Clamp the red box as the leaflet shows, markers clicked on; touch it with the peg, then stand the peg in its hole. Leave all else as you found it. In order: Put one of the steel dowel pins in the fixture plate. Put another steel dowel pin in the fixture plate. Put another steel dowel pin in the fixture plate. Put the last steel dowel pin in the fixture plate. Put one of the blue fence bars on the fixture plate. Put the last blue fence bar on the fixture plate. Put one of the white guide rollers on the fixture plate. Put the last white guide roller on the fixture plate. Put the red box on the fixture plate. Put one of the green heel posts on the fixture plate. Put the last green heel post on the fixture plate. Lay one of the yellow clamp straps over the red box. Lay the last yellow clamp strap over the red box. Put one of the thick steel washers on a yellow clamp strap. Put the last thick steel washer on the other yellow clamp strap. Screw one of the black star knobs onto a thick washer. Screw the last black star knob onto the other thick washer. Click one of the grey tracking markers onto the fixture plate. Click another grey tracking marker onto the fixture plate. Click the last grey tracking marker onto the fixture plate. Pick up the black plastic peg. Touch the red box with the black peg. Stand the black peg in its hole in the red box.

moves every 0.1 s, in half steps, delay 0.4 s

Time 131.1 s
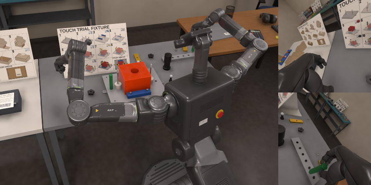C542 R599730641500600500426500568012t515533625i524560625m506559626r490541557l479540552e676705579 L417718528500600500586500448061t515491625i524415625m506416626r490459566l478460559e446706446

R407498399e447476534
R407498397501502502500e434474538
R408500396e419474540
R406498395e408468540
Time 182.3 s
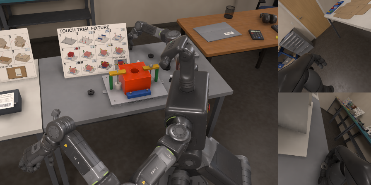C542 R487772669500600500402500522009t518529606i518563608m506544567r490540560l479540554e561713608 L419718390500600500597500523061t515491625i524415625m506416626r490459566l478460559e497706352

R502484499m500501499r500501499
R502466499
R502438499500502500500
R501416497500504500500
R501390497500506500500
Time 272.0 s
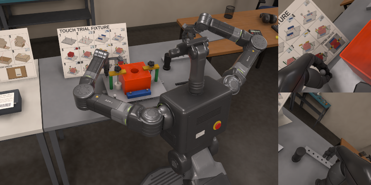C542 R583718609500600500470500595065t515507624i524587625m506586625r490541565l479539559e664692563 L460755580500600503504503400003t516462625i524443625m507446626r490457556l478458551e447712477

L499508498
L499510498m500506497
L501512497i499504499m500505498
L500512496
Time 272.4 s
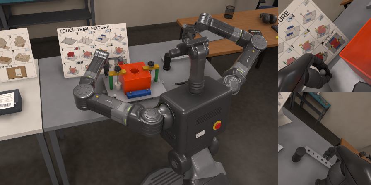C542 R583718609500600500470500595065t515507624i524587625m506586625r490541565l479539559e664692563 L460756580498600503503503400003t515463625i524444625m506447625r490457556l478458551e447712477

hold
L499502498
hold
hold
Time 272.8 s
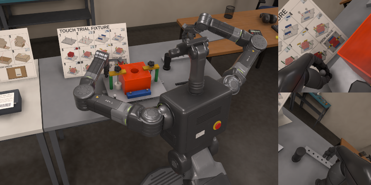C542 R583718609500600500470500595065t515507624i524587625m506586625r490541565l479539559e664692563 L460759580498600503503503400003t515463625i524444625m506447625r490457556l478458551e447713477

hold
L499502498
L499506498
L498512496
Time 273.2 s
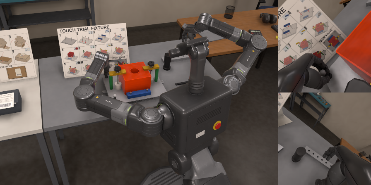C542 R583718609500600500470500595065t515507624i524587625m506586625r490541565l479539559e664692563 L460759580498600503503503400003t515463625i523444625m506447625r490457556l478458551e447714477

L498516496t499489497m500506497
L498518496t499488496i499505498
Lt499487496m499507497
L500520496
hold
Lm500506497
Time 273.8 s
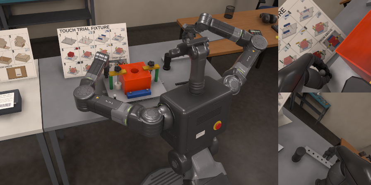C542 R583718608500600500470500595065t515507624i524587625m506586625r490541565l479539559e664692563 L460760580498600504503504400003t515463625i523444625m506447625r490457556l478458551e447714477

hold
hold
hold
L498510496
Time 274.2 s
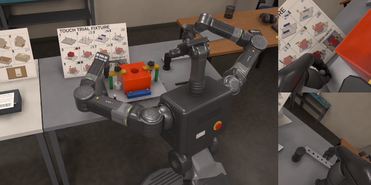C542 R583718608500600500470500595065t515507624i524587625m506586625r490541565l479539559e663692563 L460760580498600504503504400002t514463624i523445625m505448624r490457556l478458551e447715477

L498504496
L499498498
L499496498
L498496496
L498496496
hold
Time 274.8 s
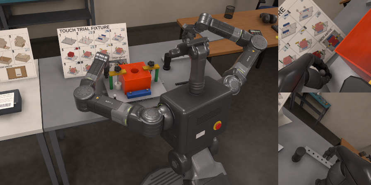C542 R583718609500600500470500595065t515507624i524587625m506586625r490541565l479539559e663692563 L460760580498600503503503400002t514463625i523445625m506448624r490457556l478458551e447714477

hold
R481508502500506500500 L499496498t500491497i499504499m500504498
R459520507500512500500 L499494498t500497499i500501499m500501499
R431536513499520498500 Lt500501500i500499500m500499500
R416544517500524500500e415470540 Lt500501500i500499500
R406550520500528500500e400468540 Lt500502500i500498500m500498500
